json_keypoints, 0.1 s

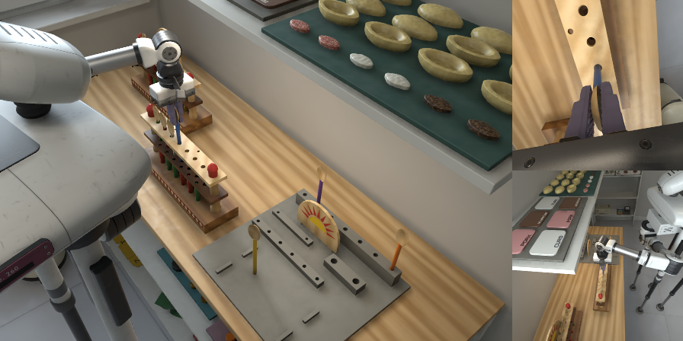R 599 190 274, 0 0 -100, -98 22 0, 9. Base. Camera -81 -675 1101, 55 47 -69, 65 -76 0
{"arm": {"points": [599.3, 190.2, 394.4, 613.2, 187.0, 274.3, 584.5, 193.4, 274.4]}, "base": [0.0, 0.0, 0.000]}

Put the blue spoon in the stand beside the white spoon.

{"arm": {"points": [599.3, 190.2, 377.3, 608.8, 188.0, 257.3, 588.8, 192.4, 257.4]}, "base": [-0.2, 0.0, 0.000]}
